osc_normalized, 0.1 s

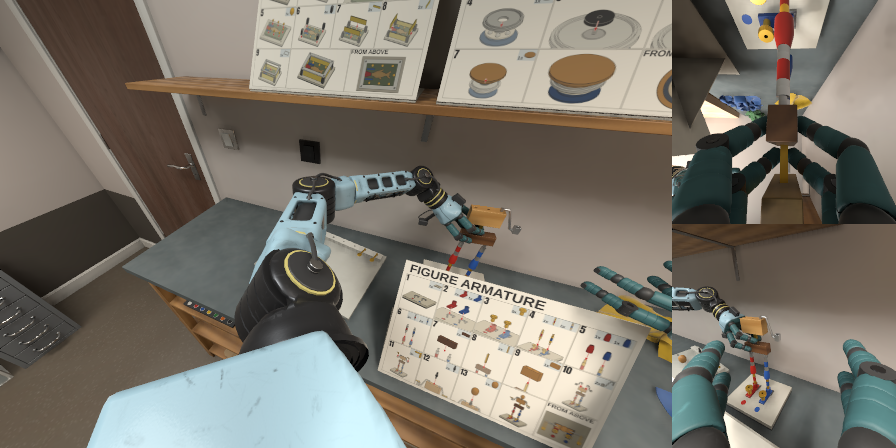R 643 164 337, 21 97 -8, 98 -21 0, 112, tips 19 -66 131, 19 66 131, -19 66 131, -19 -66 131. L 598 429 236, 63 -54 -56, 65 76 -1, 17, tips 19 16 130, 19 -17 131, -19 -8 131, -19 9 131. Base. Head 72 38. Camera 81 85 652, 23 75 -62, 95 -30 0

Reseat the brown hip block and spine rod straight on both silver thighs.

[0.000, 0.000, 0.000, 0.000, 0.000, 0.000, -1.00, 0.000, 0.000, 0.000, 0.000, 0.000, 0.000, 0.000, 0.000, 0.000, 0.000, 0.000, 0.000, -0.002, -0.007, -0.006, 0.011, 0.014, -0.005, 0.96, 0.000, 0.000, 0.000, 0.000, 0.000, 0.000, 0.000, 0.000, 0.000, 0.000, 0.000, 0.000, 0.000, 0.000, 0.000, 0.000, 0.000]
